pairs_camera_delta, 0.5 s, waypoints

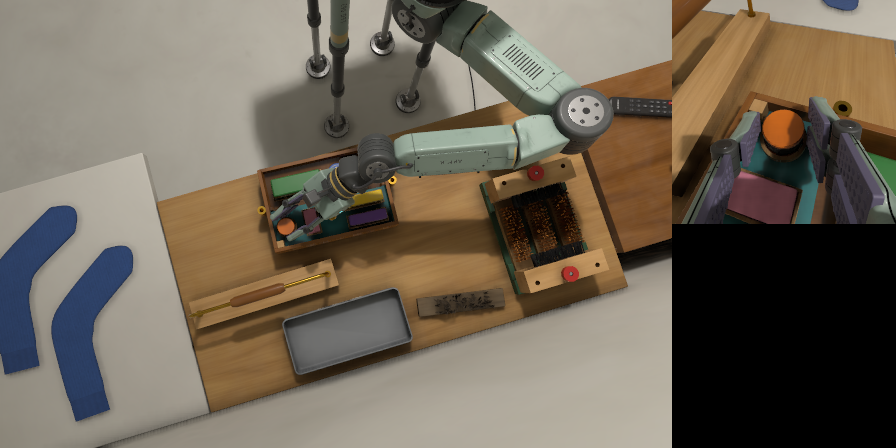R -98 -1 1048, -70 48 53, -52 -85 9, 40. Base. Camera 1923, 0 -11 -99

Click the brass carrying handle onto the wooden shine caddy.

position x=+0 y=-3 z=-36 grip=+7 | base forward=+0 left=+0 turn_left=+0.0
